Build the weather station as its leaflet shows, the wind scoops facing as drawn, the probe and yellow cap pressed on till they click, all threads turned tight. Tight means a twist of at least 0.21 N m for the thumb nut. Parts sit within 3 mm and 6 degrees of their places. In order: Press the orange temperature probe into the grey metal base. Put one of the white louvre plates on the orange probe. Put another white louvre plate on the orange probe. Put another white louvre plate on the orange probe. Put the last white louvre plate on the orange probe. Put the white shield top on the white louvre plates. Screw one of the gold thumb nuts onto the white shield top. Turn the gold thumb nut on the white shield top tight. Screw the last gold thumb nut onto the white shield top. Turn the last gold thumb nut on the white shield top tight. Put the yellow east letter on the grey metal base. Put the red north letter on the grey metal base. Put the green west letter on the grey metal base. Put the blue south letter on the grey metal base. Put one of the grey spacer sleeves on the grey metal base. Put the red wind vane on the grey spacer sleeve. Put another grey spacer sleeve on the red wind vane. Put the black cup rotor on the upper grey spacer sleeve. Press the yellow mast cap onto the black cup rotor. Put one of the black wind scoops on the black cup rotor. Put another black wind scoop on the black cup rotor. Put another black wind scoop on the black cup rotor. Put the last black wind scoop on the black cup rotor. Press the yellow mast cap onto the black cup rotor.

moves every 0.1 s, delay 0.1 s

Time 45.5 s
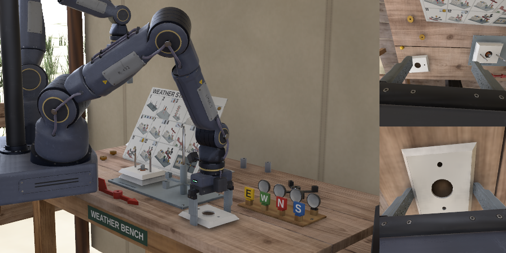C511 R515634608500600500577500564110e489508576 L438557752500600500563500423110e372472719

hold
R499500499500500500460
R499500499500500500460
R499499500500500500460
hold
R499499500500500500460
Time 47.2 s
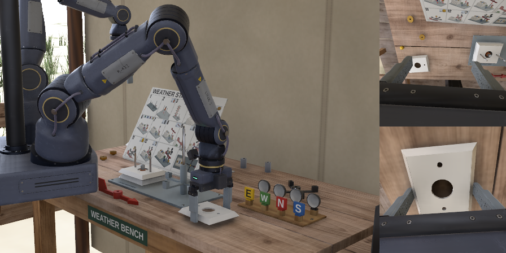C511 R515630608500600500577500564107e487505575 L438557752500600500563500423110e372472719

R456463527
R449465531500499500500
R449468536
R450470542
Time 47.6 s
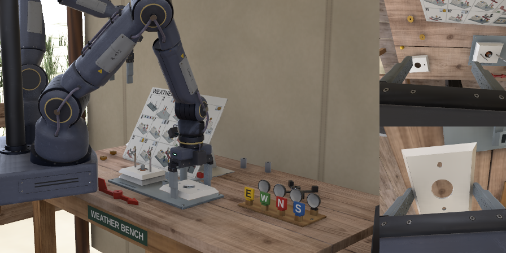C511 R499616618500600500576500565107e477492580 L438557752500600500563500423110e372472719

R453474547500499501500
R457479550
R462482556e504498531
R468486560500499500500
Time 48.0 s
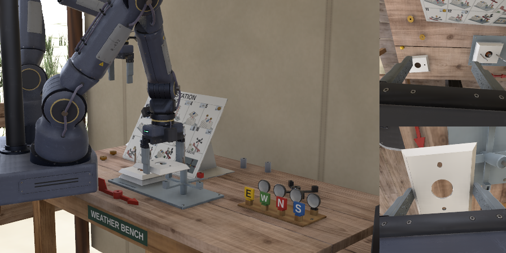C511 R480605637500600500576500566107e471484590 L438557752500600500563500423110e372472719

R474488565
R480490566501498500500
R484492567
R487494568
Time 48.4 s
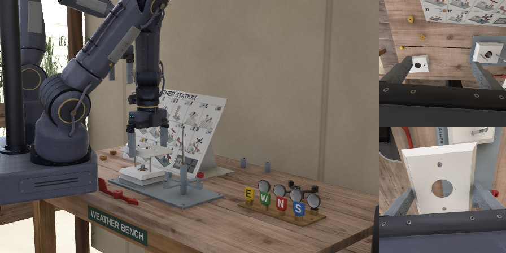C511 R469600662500600499575500567107e474486607 L438557752500600500563500423110e372472719

R489498565501499500500
R492502558
R495510537
R498515517
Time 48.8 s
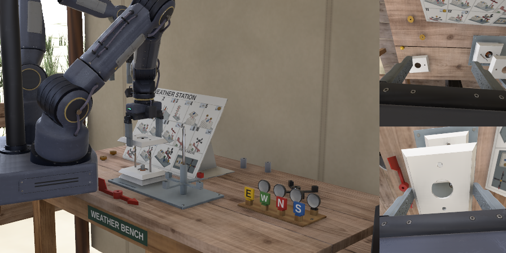C511 R464599689500600500573500568107e476493628 L438557752500600500563500423110e372472719

R500511503
hold
hold
hold
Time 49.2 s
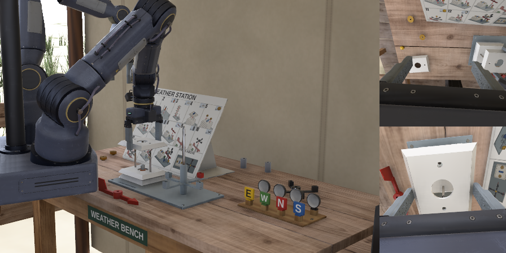C511 R464603694500600500574500568107e477496633 L438557752500600500563500423110e372472719

hold
hold
hold
R500499498
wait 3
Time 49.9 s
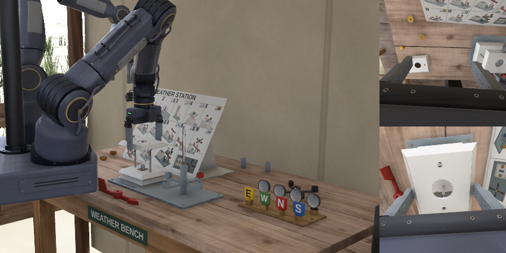C511 R464603693500600500574500568107e477496633 L438557752500600500563500423110e372472719

R499506499
R499513499
R500517499
R500517499500500500500
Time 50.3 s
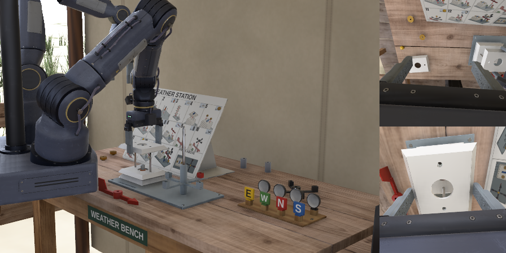C511 R464607693500600500573500568107e477497634 L438557752500600500563500423110e372472719

R499514499
R499512499
R500509499
R500507499
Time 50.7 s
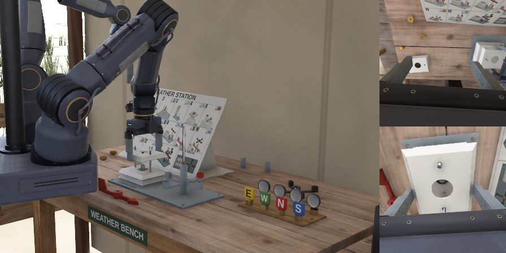C511 R464613693500600500573500568107e478500637 L438557752500600500563500423110e372472719

R500503499
hold
hold
R499504499
R499509499e505509504
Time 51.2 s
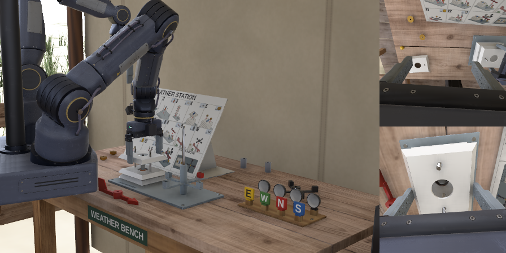C511 R464615694500600500573500568107e478502638 L438557752500600500563500423110e372472719

R500515499e505512506
R500518499
R499515499
R499509499
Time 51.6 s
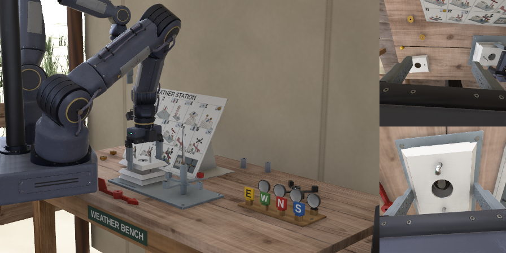C511 R464620693500600500574500568107e480505641 L438557752500600500563500423110e372472719

hold
hold
R500501498500500500510
hold
R500500499 L499500499
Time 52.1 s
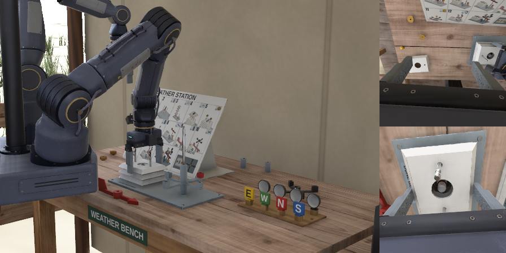C511 R464623694500600500573500568107e480507642 L438557752500600500563500423110e372472719

R500493499 L494505498500504500500
R500481498 L487511498500509500500
R502465493500504500500 L475522498500516500500
R505453487500509500500 L466532498500523500500
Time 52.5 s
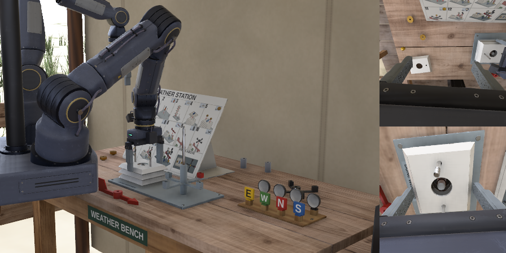C511 R464620693500600500573500568110e480505640 L436559752500600500559500419110e370472719

R512447477500517500500 L458541497500529500500
R518446468500525500500 L455544497500532500500
R522447463500529500500 L454545497500533500500
R522447461500530500500 L454545498500533500500
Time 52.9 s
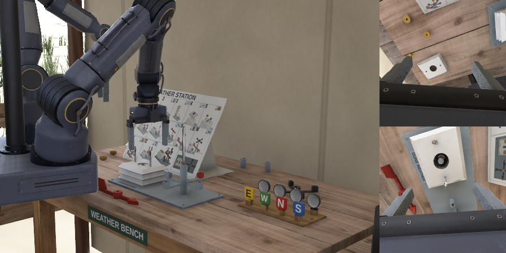C511 R469599685500600500587500550110e476491624 L420575751500600500524500403110e364472718

R523451459500531500500 L453545498501532500500
R525453456500534500500 L453546497501533500500
R526459454499536500500 L454544497500533500500
R528463451499538500500 L455544498500532500500
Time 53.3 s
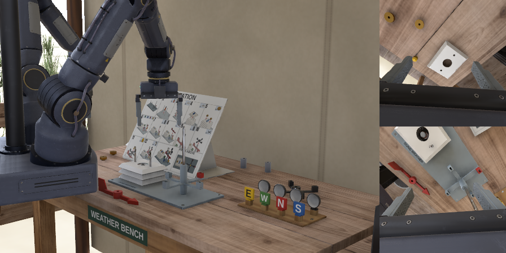C511 R479578669500600501600500506110e465480602 L401595751500600500478500403110e366473720

R530468449500540500500 L458543499501529500500
R530472447500542500500 L465539499501525500500
R531477445500543501500 L477531499500517500500
R533481443499545500500 L488522499500508500500
